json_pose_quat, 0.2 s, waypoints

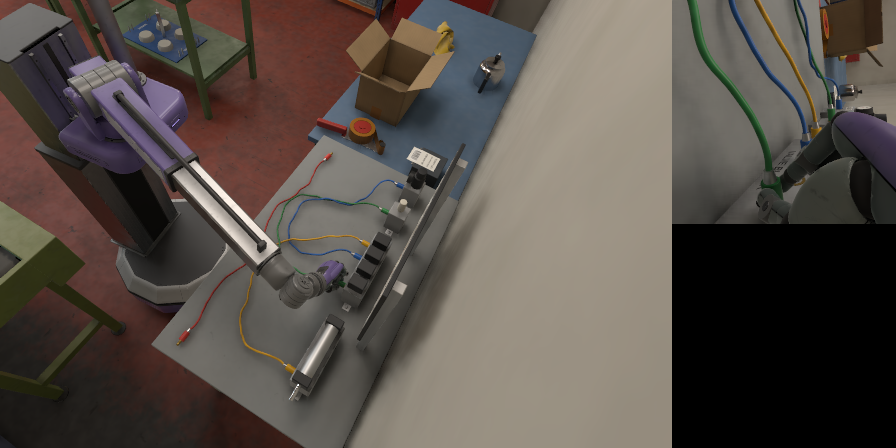R 863 -130 60, 59 15 -79, -25 97 0, 0, tips 25 43 118, 15 65 123, 7 33 70, -8 29 64, -17 31 57. Base. Camera 927 -569 1126, -13 50 -86, 91 40 10
{"arm": {"position": [0.863, -0.130, 0.060], "rotation": [0.320, -0.118, 0.939, 0.040], "gripper": 0.000, "thumb": [0.025, 0.043, 0.118], "index": [0.015, 0.065, 0.123], "middle": [0.007, 0.033, 0.070], "ring": [-0.008, 0.029, 0.064], "little": [-0.017, 0.031, 0.057]}, "base": [0.000, 0.000, 0.000]}

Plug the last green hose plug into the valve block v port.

{"arm": {"position": [0.870, -0.129, 0.058], "rotation": [0.324, -0.092, 0.941, 0.030], "thumb": [0.019, 0.061, 0.108], "index": [0.022, 0.032, 0.111], "middle": [0.007, 0.032, 0.070], "ring": [-0.008, 0.029, 0.063], "little": [-0.016, 0.031, 0.058]}}
